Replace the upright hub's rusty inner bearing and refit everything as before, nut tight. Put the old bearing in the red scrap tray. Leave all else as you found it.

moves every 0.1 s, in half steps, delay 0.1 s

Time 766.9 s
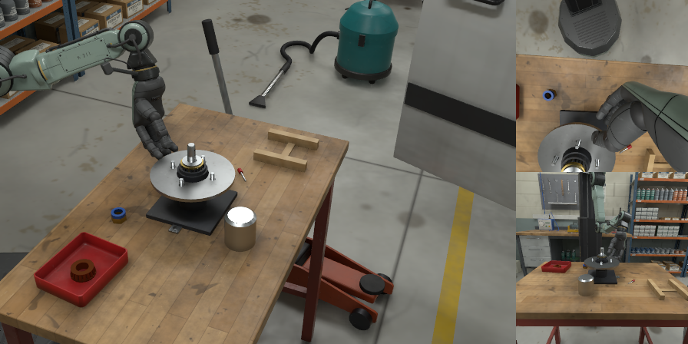C535 R447696551550550429471587541037t519528650i528586652m505582651r484575644e349662573

Rt500464497i502532496m503537499r503476447
Ri501519496m502526497r501493459
Rr500503477
Rr500502490
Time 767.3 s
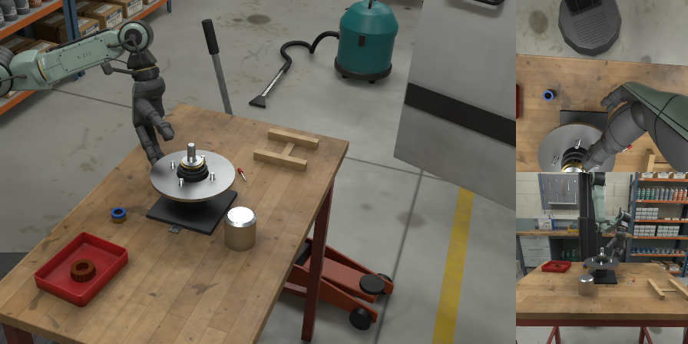C535 R447696551550550429471587541115t519489648i530623650m508623651r486547587e349662573

Rr500500495
R488502493506508499500t500507501i500495501m500497500
R465506480518524496500t500511501i500491501m500493500
R447510467529538495500t500513501i500489501m500490500
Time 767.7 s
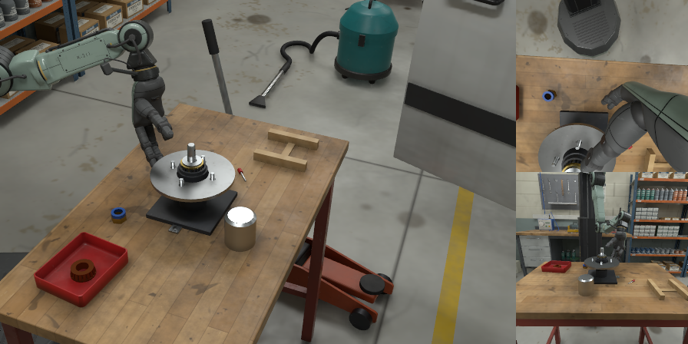C535 R445697550547552429474585545113t519491648i530622650m508624650r486548580e347662572

R438514459538546494500t500511500i500490500m500489500
R437516457541550493500t500511500i500490500m500489500
R445518457539554492500t500511500i500491500m501489500
R456516459539554492500t500511500i501490500m501489500
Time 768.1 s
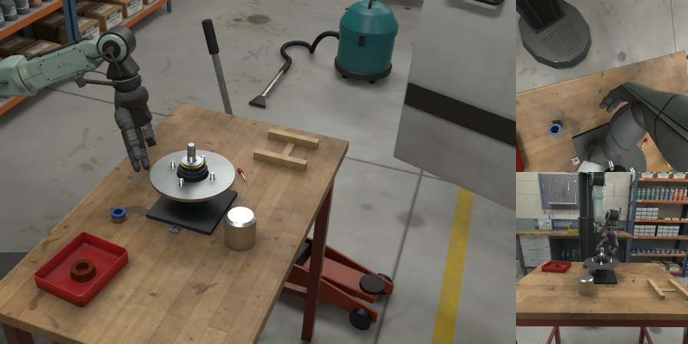C535 R433700542528568433495571570087t519505649i530610650m508612650r486548580e341663569

R463516459539554492500t500511500i501490500m500489500
R472516458540554491500t500510500i500491500m500489500
R479516458540554491500t500509500i500491500m500489500
R489514456537554491500t500507500i500495500m500489500
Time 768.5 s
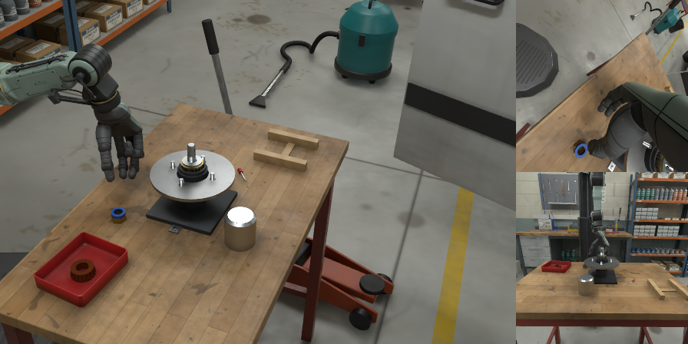C535 R423705533506588453537542583058t519519649i531596651m508596650r486548580e337663566

R500514454537554491500t500502500i500494500m500495500
R507514452539552489500t500502500i500495500m500496500
R515512448539552489500t500503499i500495499m500497499r500500499
R518510448536548490500t501514497i499492498m500492498r500500497
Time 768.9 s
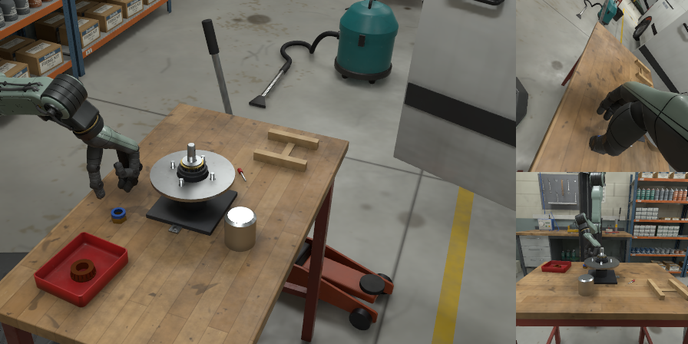C535 R423709524499598481571514569046t519524649i531589650m508588650r486548580e339663561

R520508452533542490500t500500499i500499500m500499500r501500500
R516506467522528492500t500497501m500502501r500500501
R509502485508512496500m500504501
hold
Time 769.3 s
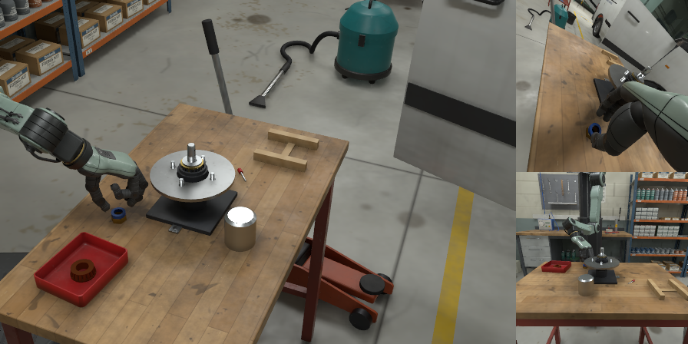C535 R426710516503600502587496549041t519526648i531586650m508586650r487548580e341662557

hold
R499500502
hold
hold
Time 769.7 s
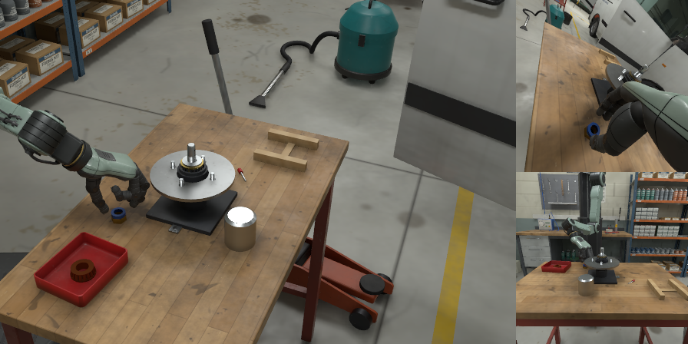C535 R427710516503600502587497548043t519525649i531587650m508587650r486548580e341662557

R499502502
hold
hold
hold
R498518499500504500500
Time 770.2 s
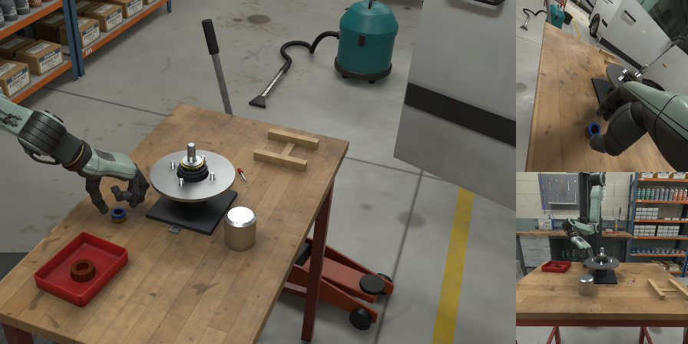C535 R426711516503600502587497548043t519525649i531587650m508587650r486548580e341662557

R497536498500508500500t500504500i500497500m500498500
R496538499500506500500t500507500i500494500m500495500
R498528499i500494500m500495500
R500514500498502499500t500506500i500494500m500495500
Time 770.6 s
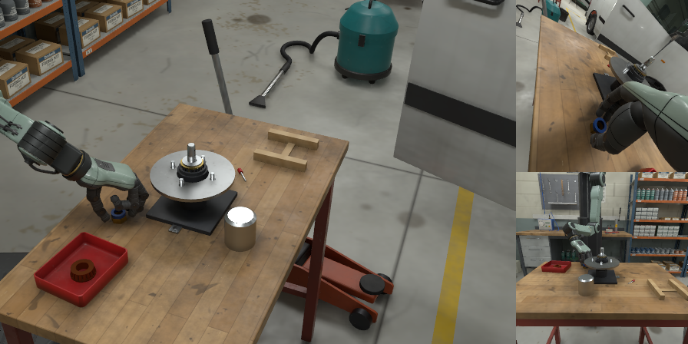C535 R426718516503600502589497545033t520530649i531582650m508583650r486548580e340662558

R500504500t500505500i500494500m500495500
R500504500500500500500i500494500m500495500
R502504501t500506500i500493500m500495500
Rt500501499i500499499m500495500
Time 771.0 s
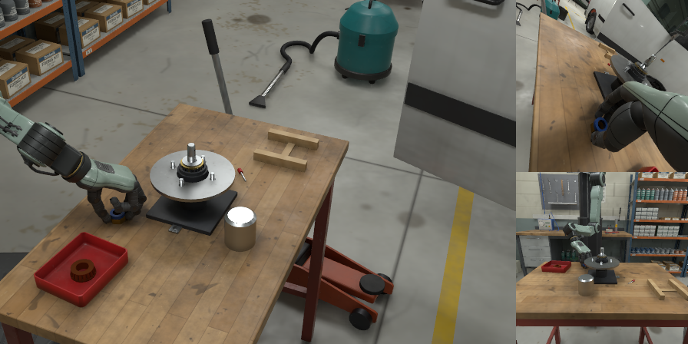C535 R426718516503600501590497544027t520531650i531576651m508578650r486548580e339662558

Rt500508498i499496499m500498499r500500499
Rt501518495i498492497m500495497r500500497
Rt502528492i498487496m499491495r500500496
Rt502528491i498487495m499490495
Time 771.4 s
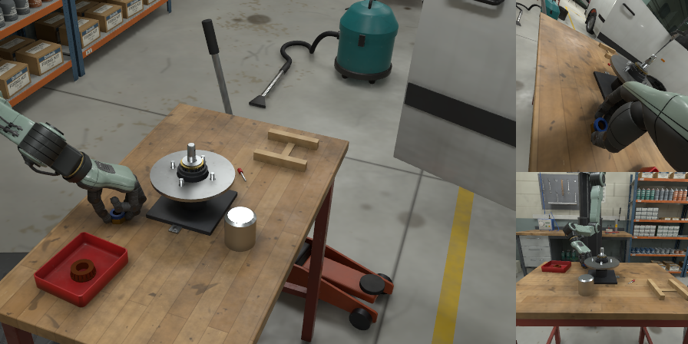C535 R426718516503600501590497544025t520532649i531576650m508577649r486548578e339662558

R502502501i498486496m499490496r500500497
R502488501r500500497
R502470501r500500497
R506446502t503526492m500489496r500501497
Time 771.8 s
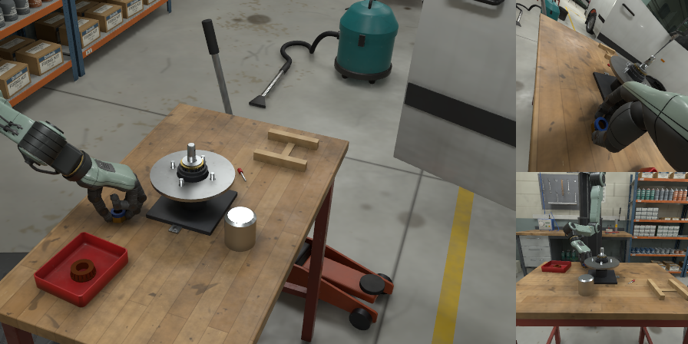C535 R426715516503600501590497544023t519534648i531576651m507577649r486548574e339662558

R512428504i498485495r500501497
R524418508
R537416511m500492497r500501497
R546420515
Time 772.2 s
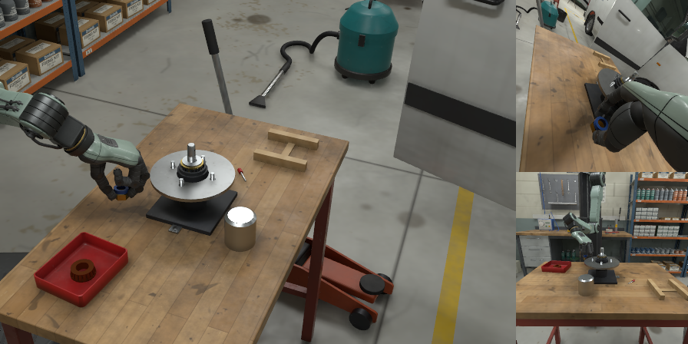C535 R431698517503600501590497544021t518535648i532576651m508575649r486550570e343662556

R554424519
R558428520t505524493r500501498
R563430521
R567436521
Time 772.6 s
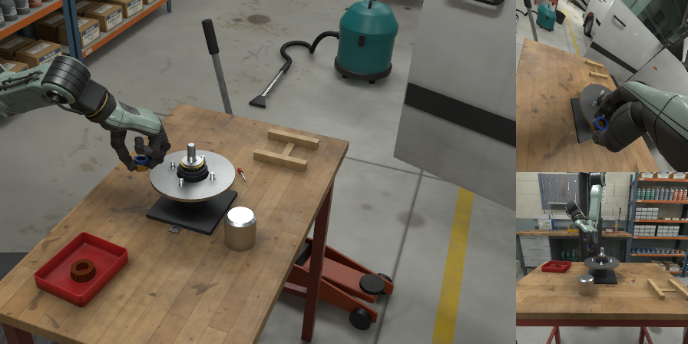C535 R444682522503600501589497545021t518535648i532576651m508575649r486551568e354658550

R570440524
R574446525t506524492i497484494r500501500
R574458525
R564488522
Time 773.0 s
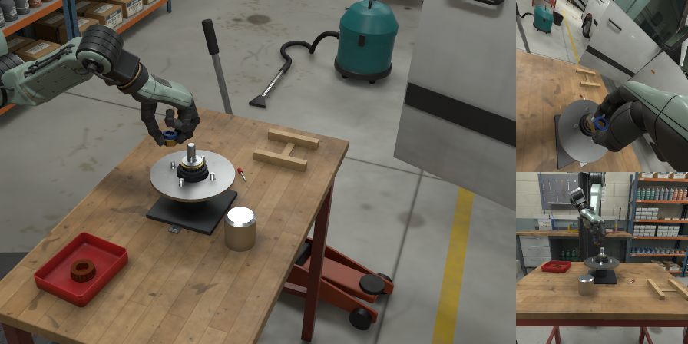C535 R460670527502600501589497545021t519535648i532576650m508574649r486552567e368653547

R546516515
R524518508
hold
Rt504521494i496484495m500494498
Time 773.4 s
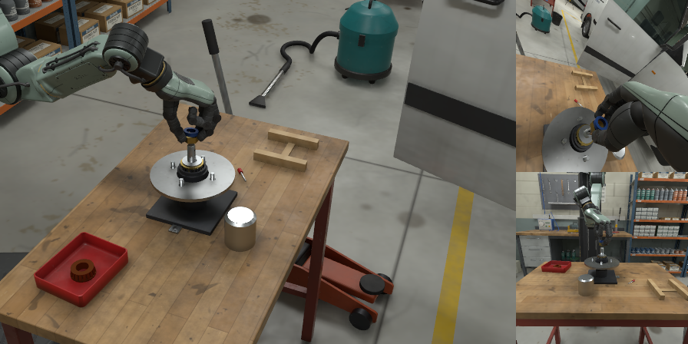C535 R467672529502600501589497545021t519536648i532577650m508574649r486552567e371651547

Rt504516496i497486496m500496499
hold
R500502500
R501504498504500498500t504517495
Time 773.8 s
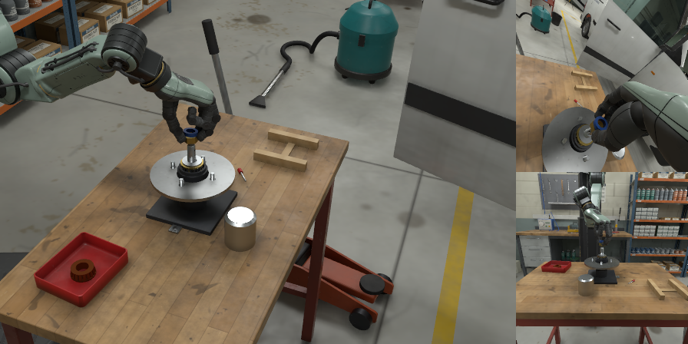C535 R466673529503600501589497545022t520535649i532577651m508574649r486552567e371651547

R500508497505500496500
R498512496505500496500
R500514497504500498500
R500518497
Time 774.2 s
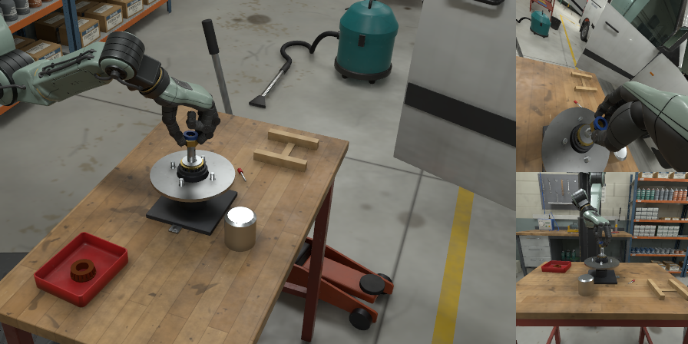C535 R467675529505600505589493544022t520535649i532577651m508574649r486552567e369652547

R500522500
R500524500
R502526501
R500526500
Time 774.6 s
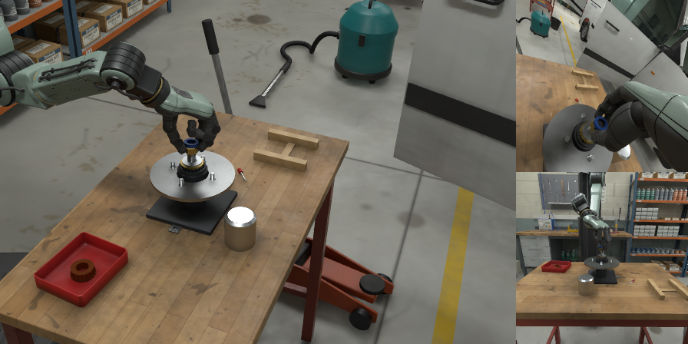C535 R467680529505600505589493544022t520535649i532577651m508574649r486552567e368653547

R499524502500502500500
R499516502500520500500
R499506502500542500500
R499502502500556500500t504520494i497485495m500496498
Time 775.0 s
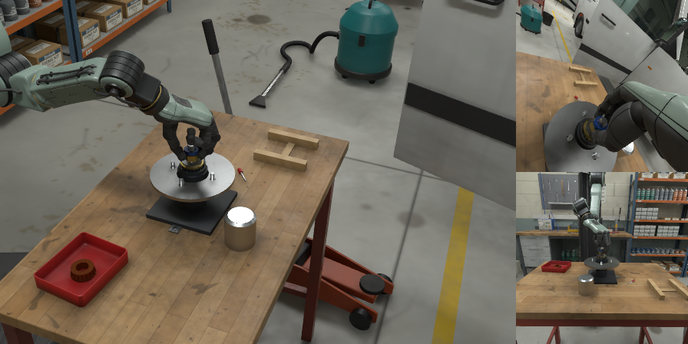C535 R466684529505600505595493530022t520535648i532576651m508574649r486552567e364655551

R499502502500564500500t504522493i496484494m500495497
R499504502498568499500t505525492i496482494m500493497
R499504502498568499500
R499502502498564499500m500494498
